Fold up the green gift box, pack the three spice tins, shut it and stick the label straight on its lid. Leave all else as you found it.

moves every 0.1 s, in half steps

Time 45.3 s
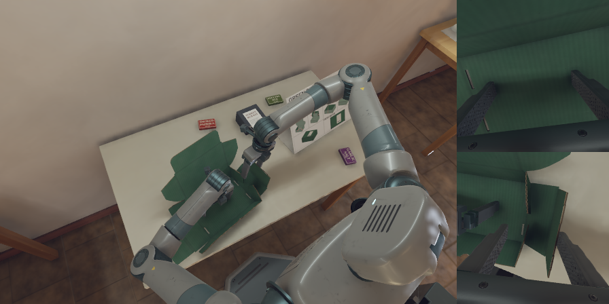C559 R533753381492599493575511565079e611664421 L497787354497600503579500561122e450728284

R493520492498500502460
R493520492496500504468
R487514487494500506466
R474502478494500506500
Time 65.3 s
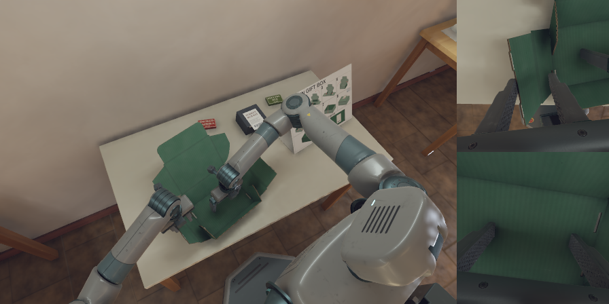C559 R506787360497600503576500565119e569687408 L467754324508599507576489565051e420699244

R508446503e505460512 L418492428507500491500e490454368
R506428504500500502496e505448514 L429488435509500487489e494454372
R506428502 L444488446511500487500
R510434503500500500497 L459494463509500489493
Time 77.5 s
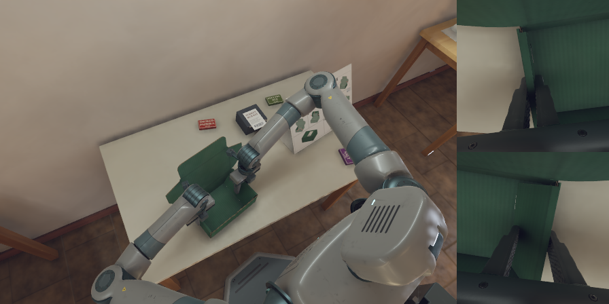C559 R524780373498600498576503565035e587670417 L480781335499600500576500565009e431713267

R524504520508500493477
R521492516504500496473
R515490511502500498500
hold
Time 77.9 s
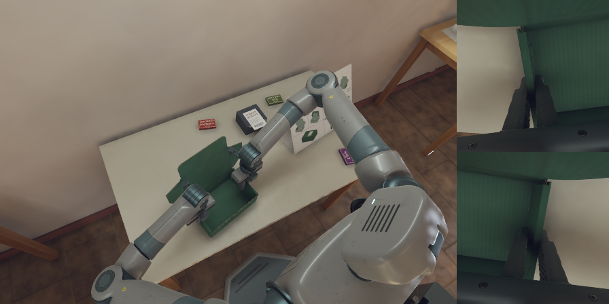C559 R527779375499600499576502565013e588670417 L481781335500600501576500565009e431714266

hold
R502498500
R502506500
R502514500e490504497
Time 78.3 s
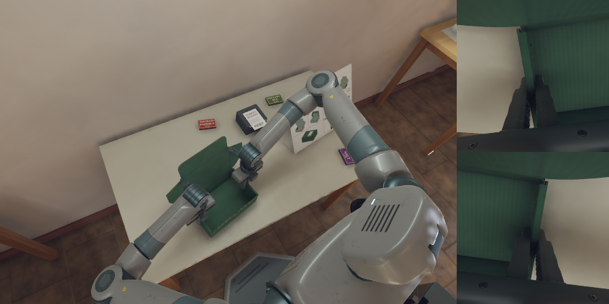C559 R527779375500600500576501565009e588669417 L481781335500600501576500565009e431714267

R502522500502500500497
R502528500502500500504
R500536500500500500500
R502542500
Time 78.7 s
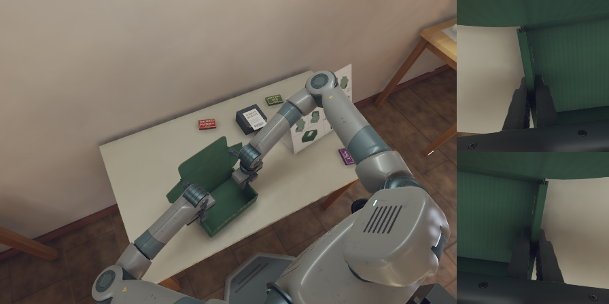C559 R527780375500600501576500565009e587669417 L481781335500600501576500565009e431713267

hold
hold
R502524498
R502514498
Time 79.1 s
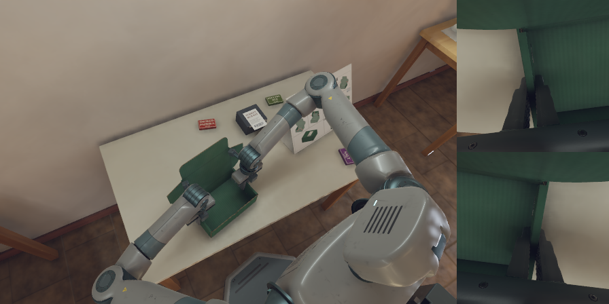C559 R527781375500600501576500565009e587671417 L481781335500600500576500565009e431713267

R502512498
hold
hold
R500500500 L498500500
R492490505 L492490507
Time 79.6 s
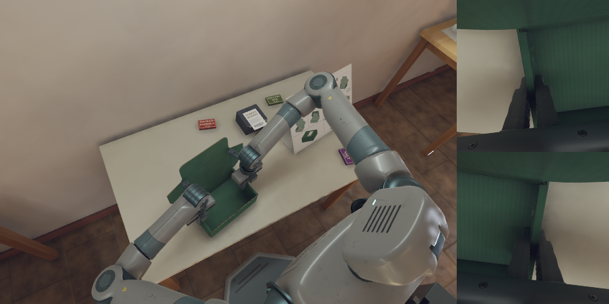C559 R527781375500600501576500565009e587671417 L481781335500600500576500565009e431714267

R473486516 L471488518500502500500
R452486526 L450486530
R431488536500502500500 L429490540
R415494541e447496484 L413494545500502500500
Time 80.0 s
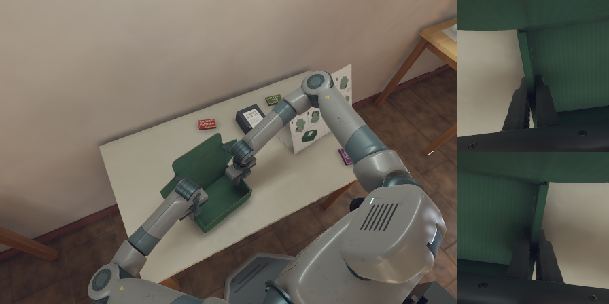C559 R519780380500600500576500564009e584670416 L472780340500600500577500564009e429711267

R407496545 L406496549
R402498550 L402498554
R402498550502502502500 L402498554502502502500
R402498550 L402498554502502502500
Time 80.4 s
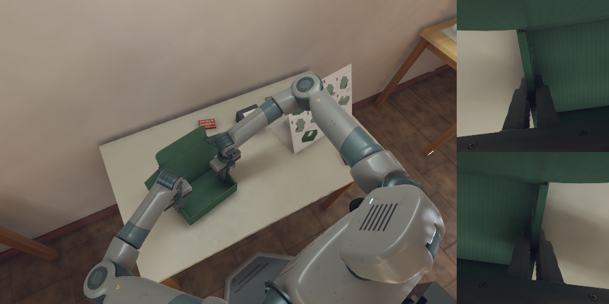C559 R506780387501600499577500564009e575670413 L459780347501600499577500563009e428707268

R404498550e433518469 L402498554
R403498548e429518465 L404498552
R409498545502502502500 L410498551
R421500538 L419500544500502502500
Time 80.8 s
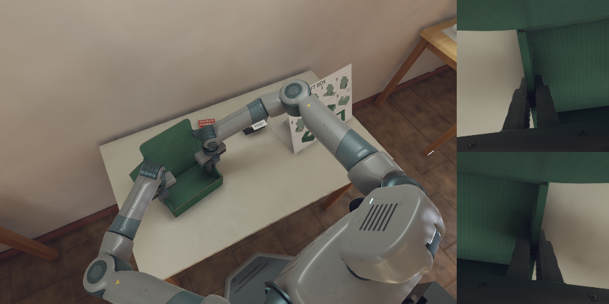C559 R491780395501600500578500563009e565672408 L443780356501600500578500563009e428704272

R444508528 L444506532
R469514516 L469514518
R489516507 L489514507
R498504500500500502519 L500506502502500500519
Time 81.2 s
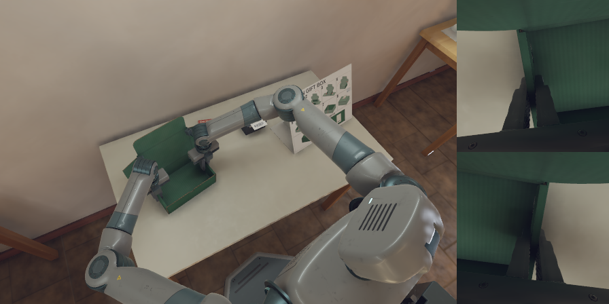C559 R483781398500600501578500563009e559675405 L435781360499600501578500562009e429704275

R502474498 L504490500e499488508
R502440500 L502472500e494480506
R502394500 L500448500e490470507
R506370500 L502438496e490474505
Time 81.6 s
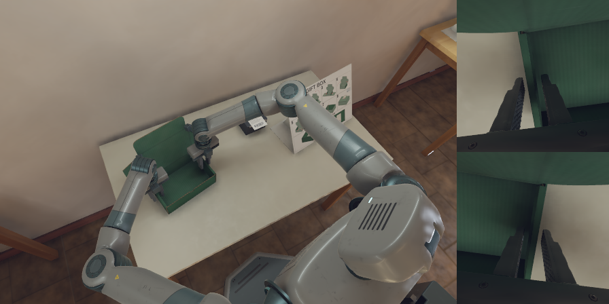C559 R483772398500600500578500563028e560671406 L435777360500600501578499562028e428701275

R518376499500498500500 L504426496
R536402503500494500500 L504418498
R571442507500488500503e560456529 L502418496498504500500e494478506
R603472514500480500508e587468539 L500422496498508500500e490466505
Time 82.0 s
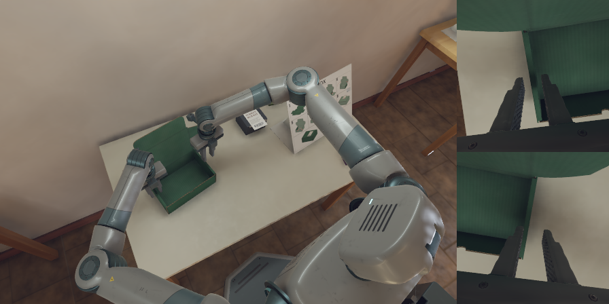C559 R489757399499600500576500566036e567660410 L435765360500600501579499562028e426697275

R640494517500474498500e616478545 L497434490498514500500e488464497
R660502520500470498507e634486546 L493446487500520500503
R674504519498468498500e652488542 L490458481500528500500
R676506520498468500507 L486470475500536500504
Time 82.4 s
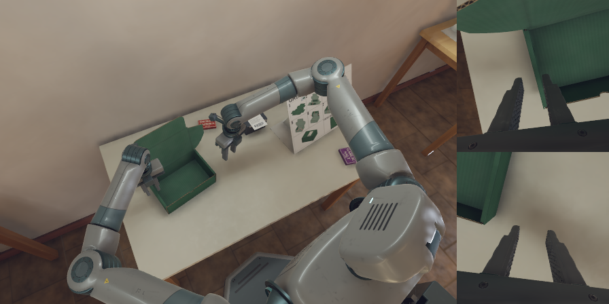C559 R510757402500600501566500575043e587656417 L434757358500600500584499554031e423691273

R676506520498466500500 L484480471500542500500
R678508520500466498508 L479488468500548500503
R676508518500466498500e665496505 L479490468500550500500
R676508518500468498507 L479492468500552500503
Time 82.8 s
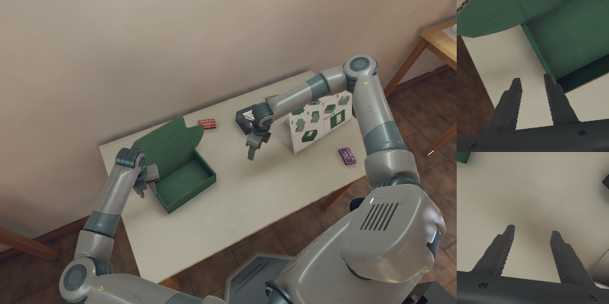C559 R538758406499600500551500586058e614655421 L431755354501600500595499532037e421689269

R676506518500468498500 L477492466500552502500
R676508518500468498507 L479494466500552500503
R676508518500466498500e677524456 L477492466500552500500
R674508521500466498508e680530444 L479492466500552500504e490492473
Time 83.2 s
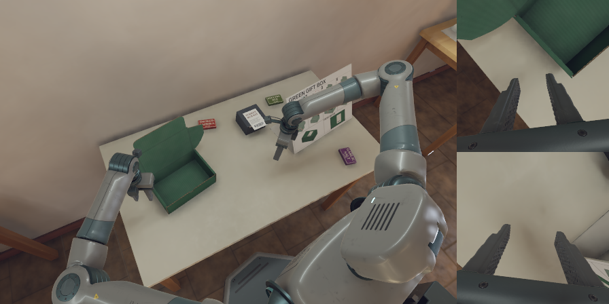C559 R565760409499600500534500594072e643656417 L427754349500600500600500504043e419687263

R674508521500468498500e677530430 L477492466500552500500e490488473
R676506520500468498507e670522417 L477490466500550502503
R676508518500468498500e663522407 L477494464500550500500
R676508518500466498507e654528392 L477494464500550500503
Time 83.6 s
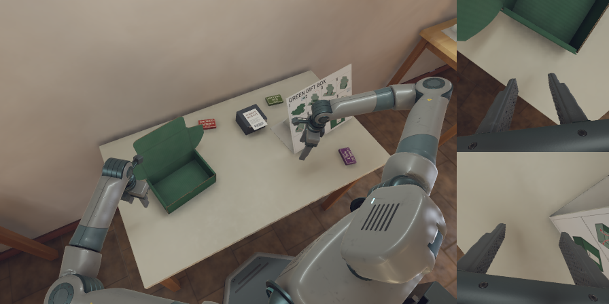C559 R596761413499600500515500599094e672661404 L423753343500600500596500472053e418685258

R674506519500466498500 L477494464500552500500
R674506519502466498508 L477494466500552500503
R676506518502468498500 L477494466500552500500
R676508518502468498507 L477492466500552500504
